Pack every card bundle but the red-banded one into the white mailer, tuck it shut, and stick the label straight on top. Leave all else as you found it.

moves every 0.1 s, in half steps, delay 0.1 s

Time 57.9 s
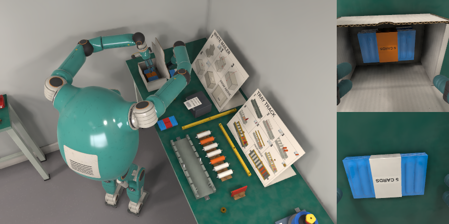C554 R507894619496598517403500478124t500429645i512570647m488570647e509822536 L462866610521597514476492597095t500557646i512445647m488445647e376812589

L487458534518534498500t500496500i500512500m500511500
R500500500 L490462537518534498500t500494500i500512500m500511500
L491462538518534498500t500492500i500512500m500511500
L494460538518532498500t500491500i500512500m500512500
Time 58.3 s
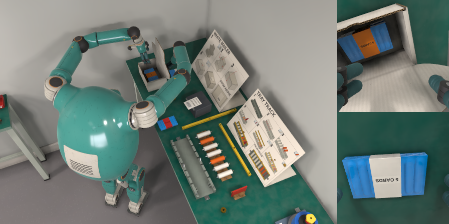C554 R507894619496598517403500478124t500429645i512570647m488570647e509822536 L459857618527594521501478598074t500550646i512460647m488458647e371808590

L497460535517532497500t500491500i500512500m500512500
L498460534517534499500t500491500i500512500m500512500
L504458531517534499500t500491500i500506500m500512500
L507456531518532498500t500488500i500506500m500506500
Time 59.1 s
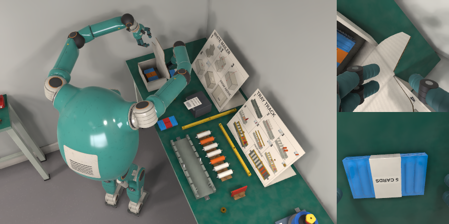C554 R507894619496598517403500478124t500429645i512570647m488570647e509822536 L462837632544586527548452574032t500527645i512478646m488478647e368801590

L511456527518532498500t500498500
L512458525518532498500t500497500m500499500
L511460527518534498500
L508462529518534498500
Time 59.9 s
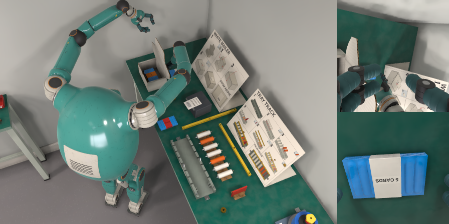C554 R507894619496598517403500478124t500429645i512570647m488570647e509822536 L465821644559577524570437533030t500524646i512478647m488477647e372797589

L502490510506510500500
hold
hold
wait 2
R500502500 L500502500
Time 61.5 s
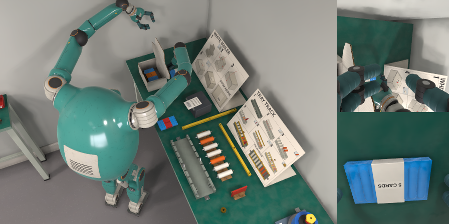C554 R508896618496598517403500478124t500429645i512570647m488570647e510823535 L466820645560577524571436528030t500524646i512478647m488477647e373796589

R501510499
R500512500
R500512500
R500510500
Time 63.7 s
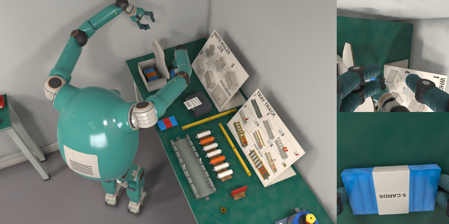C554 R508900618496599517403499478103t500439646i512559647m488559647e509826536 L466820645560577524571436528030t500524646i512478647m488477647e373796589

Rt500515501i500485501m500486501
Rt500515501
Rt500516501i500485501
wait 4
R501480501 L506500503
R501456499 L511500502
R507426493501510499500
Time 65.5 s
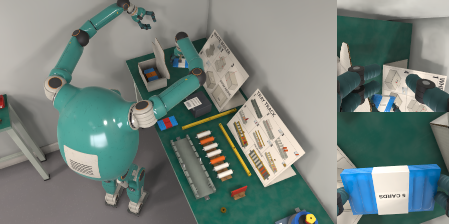C554 R513857599504598518402501520103t500439646i512558646m488559647e530801517 L467820645560577524571436528030t500524646i512478647m488477647e375796588

R474428426500532500500
R457440426497530500500
R441452431497530500500
R423470442499532501500
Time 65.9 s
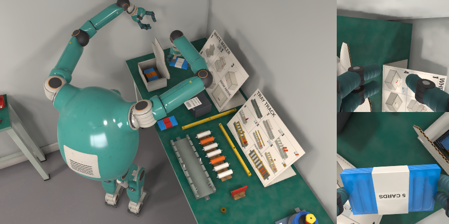C554 R504843583510598517409501542103t500439646i512558646m488558647e534793509 L467820645560577524571436528030t500524646i512478647m488477647e375796588

R411486455499532501500e485478516
R400506475499530501500
R398520492499530499500
R398534509499530499500
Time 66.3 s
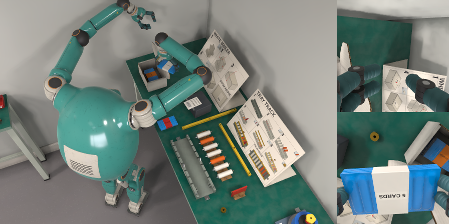C554 R486843577513598516420501560103t500439646i512558646m488558647e528791517 L467820645560576524571436528030t500524646i512478647m488477647e375796588

R403538521499530501500
R408542531500530503500
R411544540501530501500
R414546545501530499500e417518568
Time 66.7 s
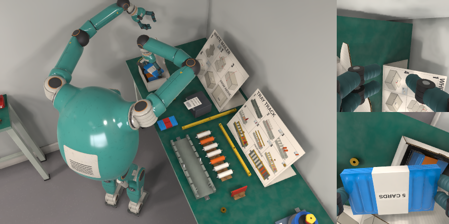C554 R466851583516598512436501577103t500439646i512558646m488558647e514796533 L467820645560577524571436528030t500524646i512478647m488477647e375796588

R417546548501530499500
R420548551501530501500
R425544550501528501500
R442536541501522499500
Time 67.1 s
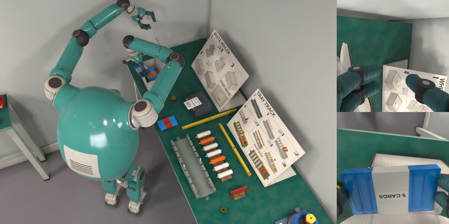C554 R448862593519598508455501589103t500439646i512558646m488558647e494801545 L467820645560577524571436528030t500524646i512478647m488477647e375796588

R458526530501516499500
R479512516
R493504504501502501500
hold
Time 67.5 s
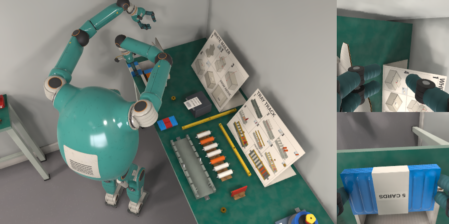C554 R440866599520598506464501593103t500439646i512558646m488558647e486804548 L467820645560577524571436528030t500524646i512478647m488477647e375796588

hold
hold
hold
R503498500
L501500499
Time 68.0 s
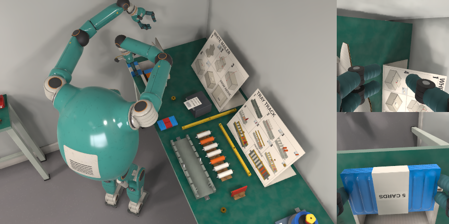C554 R440866599520598507464501593103t500439646i512558646m488558647e486804548 L467820645560577524571436528030t500524646i512478647m488477647e375796588

hold
hold
hold
R516504507 L486500492496498502500
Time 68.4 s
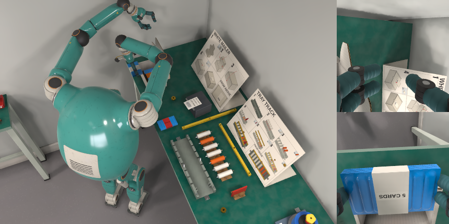C554 R441866599520598507464501593103t500439646i512558646m488558647e487804548 L467820645560577523571436528030t500524646i512478647m488477647e375796588

R534510513 L467502480492496506500
R553516522 L445506468486494512500
R565520528501500501500 L431508457482492513500
R573524530503502500500e534508488 L422510452478492515500
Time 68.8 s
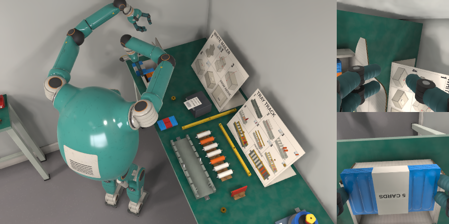C554 R451869603519598507464500593103t500439646i512558646m488558647e492806547 L456821638553582519574444537030t500524646i512478647m488477647e365795590

R572528529e529508489 L421512450478492515500
R556540522e518520492 L421510450479492516500
R540554516e511530494 L419510452478490518500
R522554509 L421508450476492516500
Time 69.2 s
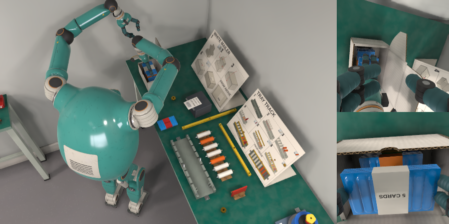C554 R464878608520598507465500594103t500439646i512558646m488558647e496810545 L439823627542590509577459549030t500524646i512478647m488477647e351795591

R509550503 L424510453478492515500
R501538501 L439508462483494512500
R500528500 L458504474489496509500
R500518500 L480502486493498504500
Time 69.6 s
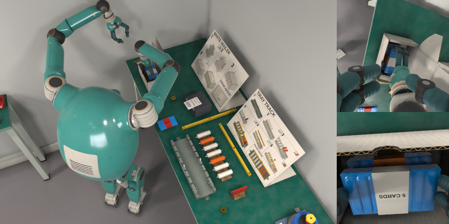C554 R465887608520598507465500594103t500439646i512558646m488558647e496815545 L425826619534594500577472557030t500524646i512478647m488477647e341795590

Rt500513501i500490501m500491500
R500500500t500504501i500497501m500497501 L500500500499500501500
Rt500499500i500501500m500501500
Rt500498500i500502500m500502500
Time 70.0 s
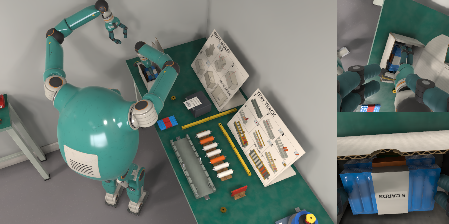C554 R465888608520598508465500594107t500436646i512560646m488560647e496815545 L424826618533594499577474558030t500524646i512478647m488477647e341794590

Rt500497500i500503500m500503500
Rt500496500i500504500m500504500
Rt500496500i500506500m500505500
Rm500504500
hold
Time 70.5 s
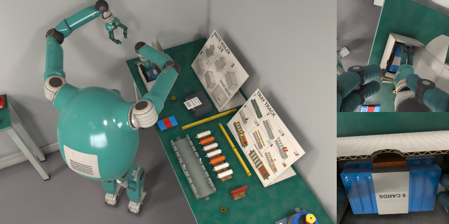C554 R465888608520598507465500594116t500432646i512565646m488565647e496815545 L424826618533594499577474558030t500524646i512478647m488477647e341794590

hold
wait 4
R500496500
R497476500
R496452499t500504499i500495500m500497499
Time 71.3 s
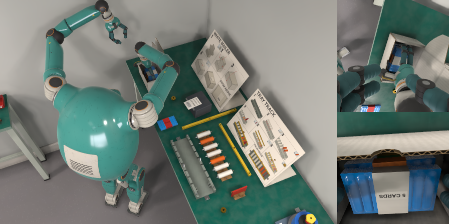C554 R465887608520598507465500594118t500432646i512567646m488567647e496814545 L424826618533594499577474558030t500524646i512478647m488477647e341795590

R490430496499494499500t500512499i500487500m500489499
R488420492496486496500i500487500m500489500e497450503
R491438492493478490500t500509500i500488500m500488500
R491466492491470486500t500505500i500487500m500487500
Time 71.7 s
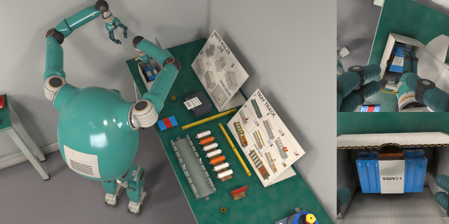C554 R463872607522597508458502591096t500443645i512555646m488556647e495805545 L424825618533594499577474558030t500524646i512478647m488477647e341794590

R493480490491466486500t500505500i500487500m500488500 L500502500
R494480489492464485500t500506500i500488500m500488500
R494482486492466485500t500508500i500488500m500488500
R492486485491466486500t500509500i500488500m500488500
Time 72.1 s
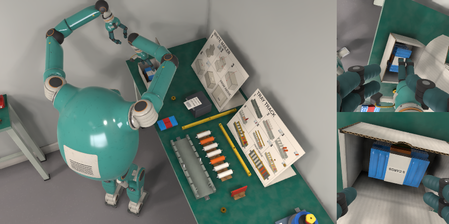C554 R462867605531595508435515575072t500450645i512539646m488540647e493802546 L424826618533594499577474558030t500524646i512478647m488477647e341795590

R492486482491466486500t500509500i500488500m500488500
R492488482491466486500t500509500i500488500m500488500
R492488482490466485500t500512500i500495500m500494500
R491488480490466485500t500512500i500495500m500495500e492478500
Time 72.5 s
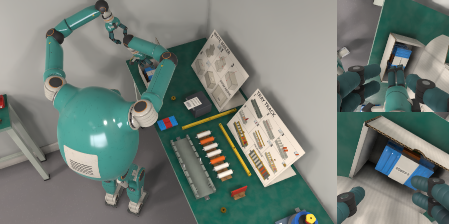C554 R460864601538592510422526557050t500460645i512526647m488528647e492799546 L424826618533594499577474558030t500524646i512478647m488477647e341795590

R491488480491466486500t500512500m500496500
R491488480491466486500t500501500i500498500m500498500
R491490480491466486500t500505499i500494499m500494499
R491490480491466486500t500502500i500499500m500499500
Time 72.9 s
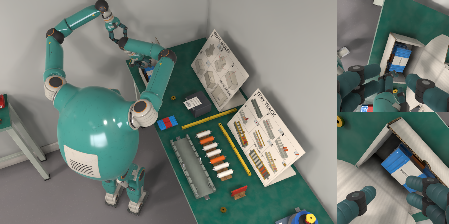C554 R458861597544588515414538533036t500470645i512523646m488524647e491795546 L424826618533594499577474558030t500524646i512478647m488477647e341795590

R491490480491466486500t500507499i500497499m500496499
R490488482491466486500t500502500i500502500m500501500
R490488482491466486500t500503500i500499500m500498500
R490488482492466485500t500501501i500502501m500502501
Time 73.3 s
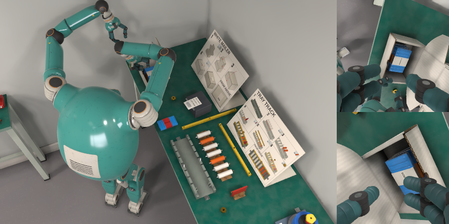C554 R456859593549585521413548508029t500475645i512521646m488521646e490792546 L424826618533594499577474558030t500524646i512478647m488477647e341795590

R490486482491466483500
R490486482490466485500
R491484483491466486500m500501500e496474496
R492484482491466486500
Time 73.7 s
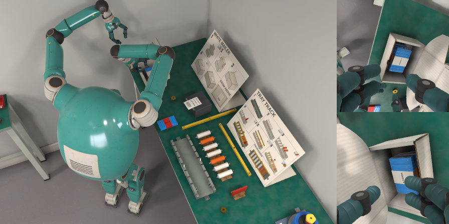C554 R454856590552580529420558482029t500476646i512522647m488523647e489787545 L424826618533594499577474558030t500524646i512478647m488477647e341795590

R492486482491466486500
R494486483491468486500
R495488487491474489500
R495490490494480492500
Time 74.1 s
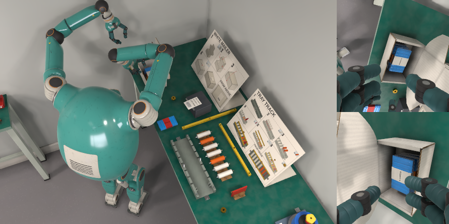C554 R452852586552577537434563460029t500476646i512522647m488523647e489783544 L424825618533594499577474558030t500524646i512478647m488477647e341795590

hold
hold
R501500501500500500500
hold
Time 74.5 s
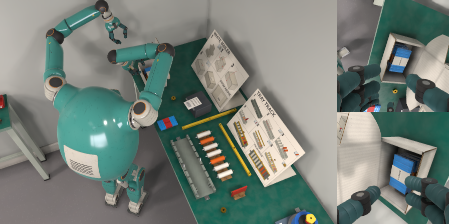C554 R452851585551577539439564454029t500476646i512522647m488523647e489783544 L424826618533594499577474558030t500524646i512478647m488477647e341795590

B500500499
B499500490
B497499473
B494498456
B493498444
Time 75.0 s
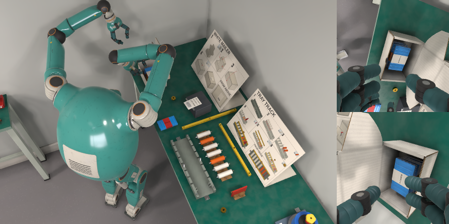C554 R457852582553577536436564458029t500476646i512522647m488523647e494783536 L431826617533594497580474554030t500524646i512478647m488477647e349795593

B493498439
R499500499 B493498441
B493498449
B495498463
